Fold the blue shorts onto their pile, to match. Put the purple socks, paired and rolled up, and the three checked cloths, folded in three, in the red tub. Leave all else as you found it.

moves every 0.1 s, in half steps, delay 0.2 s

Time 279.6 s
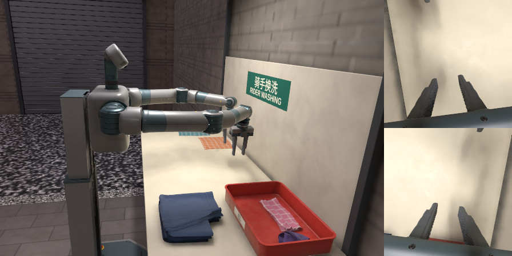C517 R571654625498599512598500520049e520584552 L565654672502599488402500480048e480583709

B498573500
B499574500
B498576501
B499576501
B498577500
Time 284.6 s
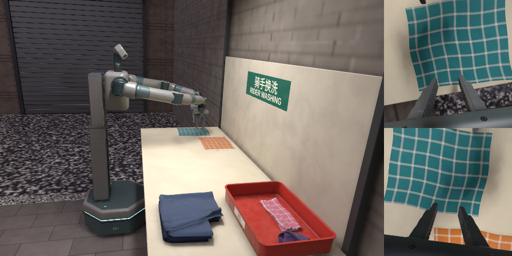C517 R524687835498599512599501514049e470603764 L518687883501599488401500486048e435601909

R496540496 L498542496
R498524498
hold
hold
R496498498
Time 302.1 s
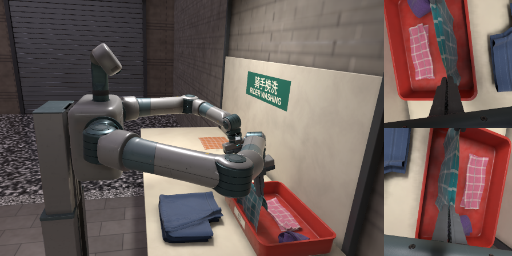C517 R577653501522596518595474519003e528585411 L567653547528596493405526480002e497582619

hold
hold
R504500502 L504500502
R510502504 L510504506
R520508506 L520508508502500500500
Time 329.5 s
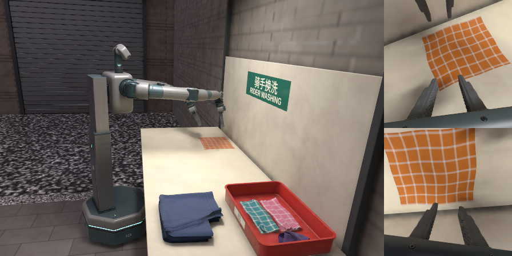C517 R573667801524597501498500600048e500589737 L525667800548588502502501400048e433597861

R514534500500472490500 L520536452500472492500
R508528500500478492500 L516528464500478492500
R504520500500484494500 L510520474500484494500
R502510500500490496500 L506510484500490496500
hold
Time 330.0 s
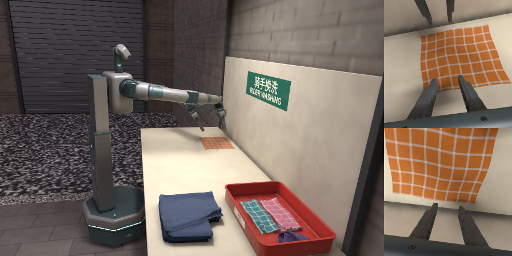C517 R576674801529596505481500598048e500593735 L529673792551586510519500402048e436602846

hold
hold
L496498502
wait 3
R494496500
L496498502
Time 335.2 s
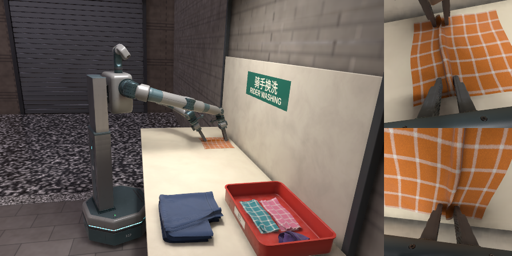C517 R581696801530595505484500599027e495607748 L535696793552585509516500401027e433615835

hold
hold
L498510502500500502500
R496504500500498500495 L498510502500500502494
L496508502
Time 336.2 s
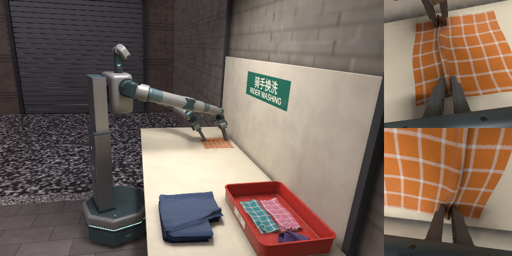C517 R581696801530595505483500599010e495607748 L535696793552585509516500401011e433615835

hold
R494502498500500500497 L496508502498500500496
R494504500
R496504498500500500503 L498510502
hold
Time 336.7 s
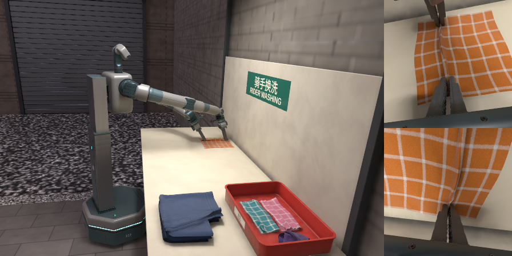C517 R581696801530595505483500599004e496607747 L535696793552585509516500401008e433615836

R496504498500500502495 L496508502
hold
hold
L498510502
hold
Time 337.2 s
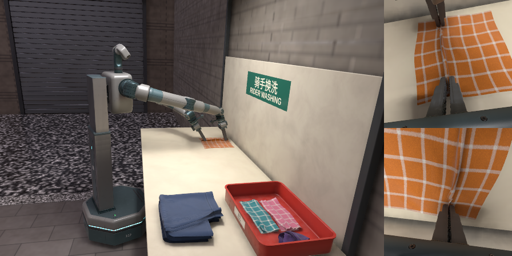C517 R581696801530595506483499599003e495607748 L535696793553585509516500401008e433616836

L496508502
L496508502500500502500
R496504500
L498510502
hold
L496508502
hold
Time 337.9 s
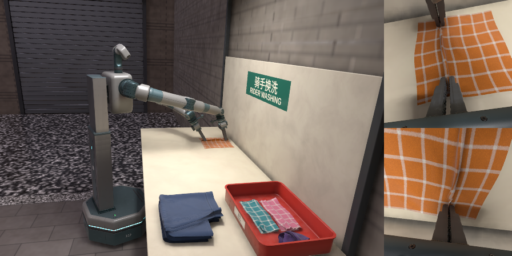C517 R581696801530595506483499599003e495608748 L535696793552585509516500401008e433615835

hold
L498510502
hold
L496508502
hold
hold
L498510502
hold
hold
L496508502
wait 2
L498510502
hold
L496508502
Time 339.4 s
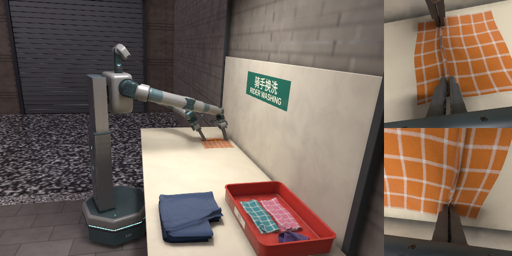C517 R581696801530595506483499599003e495608748 L535696793552585509516500401008e433615835

hold
hold
L498510502
hold
hold
L496508502
hold
hold
L498510502
hold
L496508502
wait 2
L498510502
hold
R494502500
L496508502
R496504500
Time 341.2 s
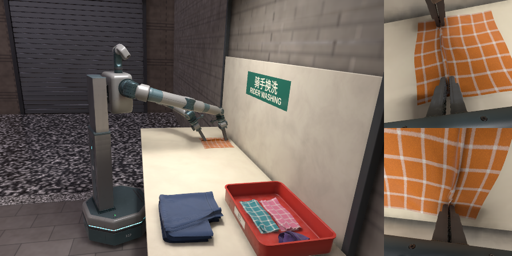C517 R581696801530595506483499599003e495608748 L535696793552585509516500401008e433615835

hold
hold
L498510502
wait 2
L496508502
hold
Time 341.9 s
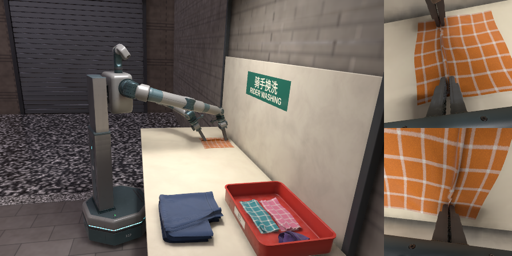C517 R581696801530595506483499599003e495608748 L535696793552585509516500401008e433615835

hold
L498510502
hold
hold
L496508502
R496502500
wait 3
R494500498 L496506502
R496498498 L496504502
hold
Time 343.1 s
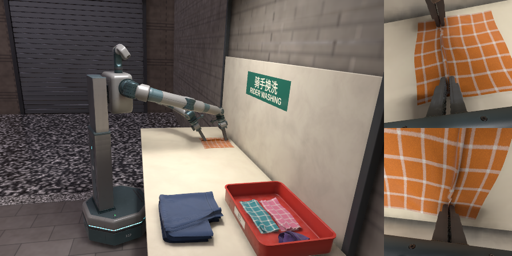C517 R581696801530595506483499599003e495607748 L535696793552585509516500401008e433615836

R496496500 L496502502
hold
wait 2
R494496498 L496500502
hold
hold
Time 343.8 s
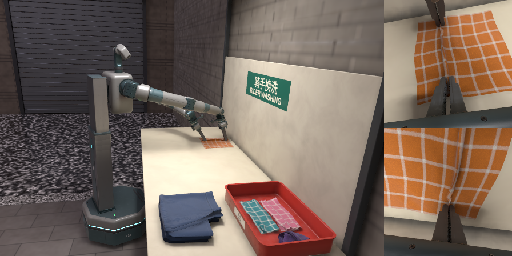C517 R581696801529595505483500599003e496607747 L535696793552585509516500401008e433615836

hold
hold
R496494500 L498500502500500500495
L498498502
R496492500 L496496500
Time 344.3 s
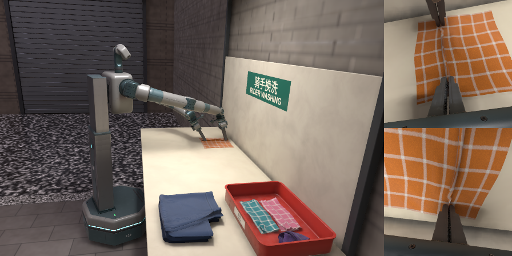C517 R581696801529595505483500599003e496607747 L535696793552585509516500401002e433615836

R494492500 L496494500
R494492500
R494492500 L496492500
R496490498 L496492500
R496488498 L496490502
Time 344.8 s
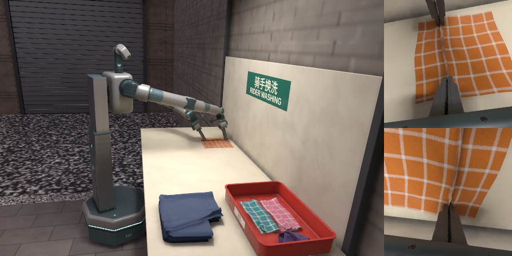C517 R581695801529595506483500599003e496606746 L535695793552585509516500401002e433615836

R496486498 L496488502
R494486500 L496486500
R494484500 L496484500
R494482500 L496484500
R496480500 L498482502
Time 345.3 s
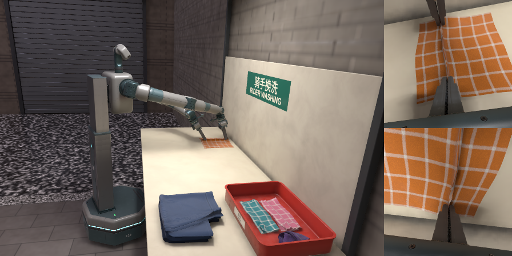C517 R581693801529595505483500599003e496605745 L535693793552585509516500401002e434614837

R496482500 L498484502
hold
L496492500
hold
hold
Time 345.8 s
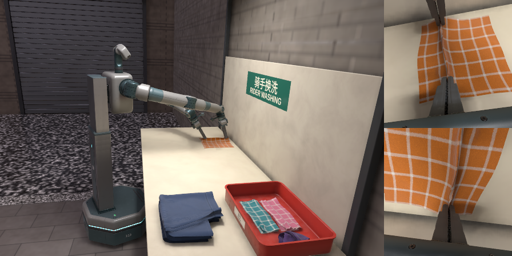C517 R581691801529595506483499599003e497604745 L535691793552585509516500401002e434613838

hold
R492482498 L494484500
R490468498 L490470498
R486446496 L486448496500498500500
R482430494 L482434496
R478418496 L480420496500500502500
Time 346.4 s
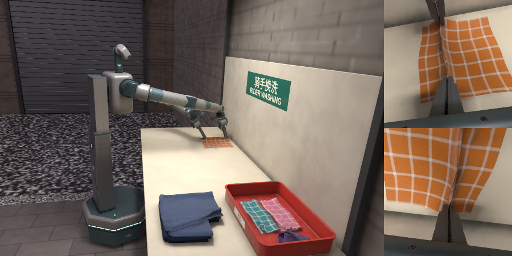C517 R580689801530595505483500599003e498602742 L535689793552585509516500401002e434611839

R476414494498502500500 L478414496
R476410492498504500500 L476410496500504502500
R476408490 L474410498
R476406488500506502500 L474408500500506502500
R476408488500506502500 L472408498
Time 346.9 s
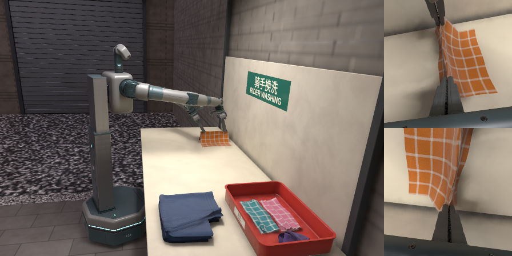C517 R577673800530595505484500599003e501592733 L531674792551585509516500401002e436602846

R476412488500506502500 L474412500498506502500
R476416488500506502500 L476414500498506502500
R476422490500508502500 L476424502500508502500
R474430490500510502500 L480430504500510502500
R474438494500516502500 L480440508500516502500
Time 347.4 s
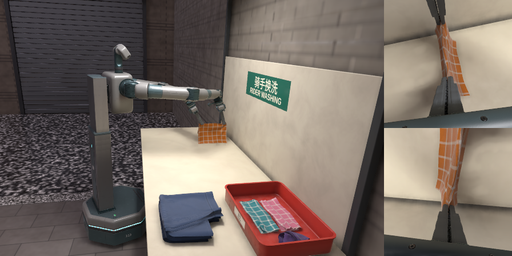C517 R573656797529596504488500599003e501583727 L527656792551586506512500401002e436592852

R472444496500522504500 L480444514500522502500
R472448498500528504500 L478448524500528504500
R470450500500530504500 L478452534500530504500
R470454500500532504500 L478454544500532504500
R470456500500532504500 L476458550500532504500
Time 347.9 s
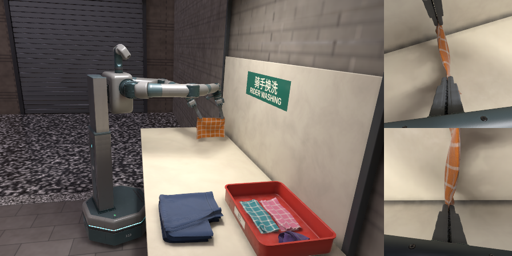C517 R568645796528596500501499600003e501577726 L523645794550587500499501400002e434586861

R468460502500532504500 L475460556500532504500
R468462504500530504500 L475462560500532504500
R468464506500530504500 L475464564500532504500
R468466506500532504500 L477466568500532504500
R466470506500532504500 L477468568500530504500
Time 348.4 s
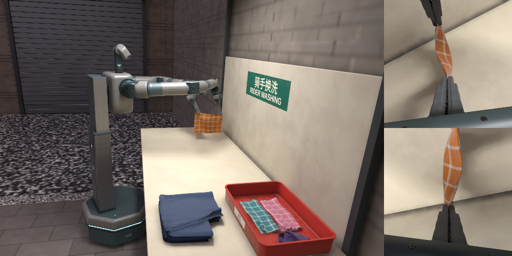C517 R563637797524597495522499597003e501572728 L519637805546588490478500403002e428582874

R466470506500532504500 L479470568500530504500
R466472508500532504500 L481472564502530504500
R466472510502532502500 L483472564502532504500
R466474514502532502500 L485474564502532504500
R464476516502530504500 L487476566502532502500
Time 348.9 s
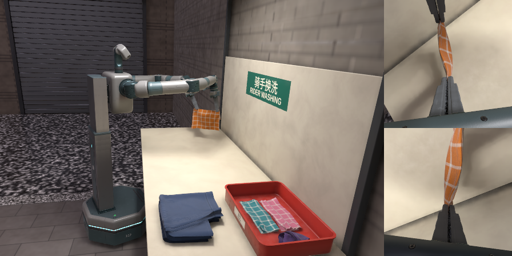C517 R556631798520597490545500589003e501569730 L515631819540589480456500410002e422581885

R464476522504530504500 L489476566502532502500
R464478526504532504500 L491478568504530502500
R462478530504532502500 L491478570504530504500
R462478534502532504500 L493480570504530504500
R460480536502530504500 L495480572502532504500
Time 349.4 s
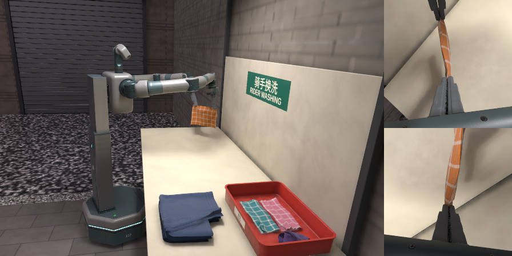C517 R551627802516598489561499579003e500567734 L514628831534591474439500421002e418579891

R460480542502530504500 L497482574502532504500
R458484544502530502500 L497484576504532502500
R458484546504532502500 L499484576504530502500
R460486544504528502500 L499488572504528502500
R466488538504526502500 L499490564504524502500
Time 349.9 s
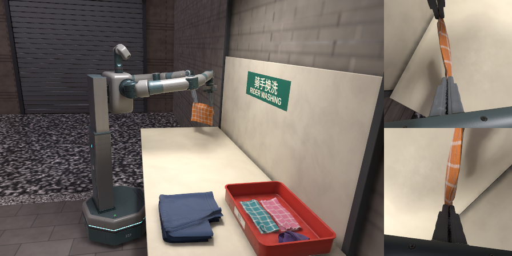C517 R544624810511599488576500565003e499566742 L514624845526592470424500435002e417578893

R472492530502520502500 L500492550502520502500
R480496522502514502500 L500494536502514502500
R486496514 L498494520
R492498506500504500500 L498496510502504500500
hold
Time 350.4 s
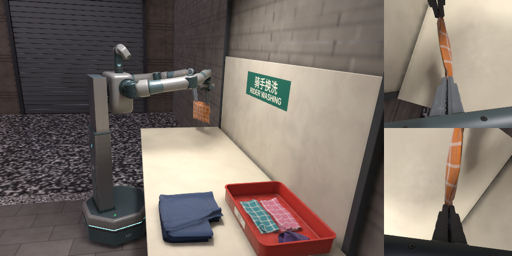C517 R538623817508599488585500552003e498565747 L514623857519593468415499448002e418576891

hold
L496498500
hold
hold
hold
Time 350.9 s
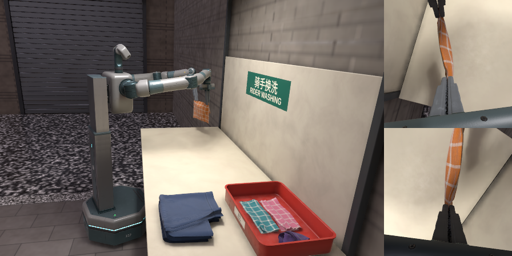C517 R538623817508599488586500552003e498565748 L514623857519593468414500448002e418576891

hold
hold
hold
hold
hold
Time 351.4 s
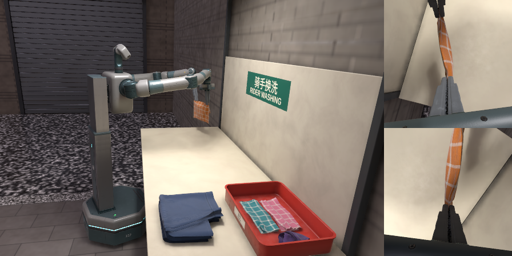C517 R538623817508599488586500552003e498565748 L514623857519593468415500448002e418576891

B499497498
B497488491
R498498496 B494475483
B491463474
B488453467
B485445461
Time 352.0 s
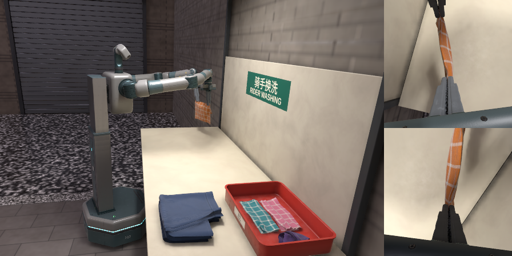C517 R542623801508599487588500548003e499565732 L520623842518592466412500452002e426576878

B483440457
B482437455
B482437454
B483439456
B484443459
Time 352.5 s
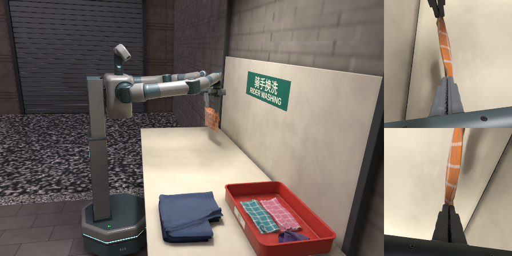C517 R554623730505599487595500532003e500565677 L539623774512593465405500468002e450576833

B486450464
B489459470
B493470477
B496482486
B498493495
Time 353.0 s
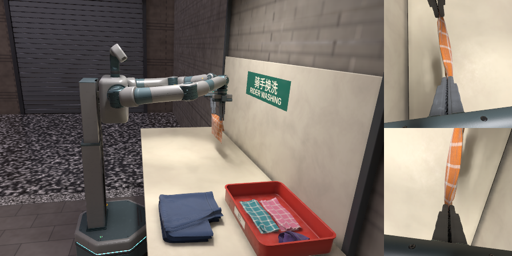C517 R554623686503599487598499521003e494565634 L545623732508593464402500478002e464576796

B500496500
B501491501
B500484500
B500477500
B500470500
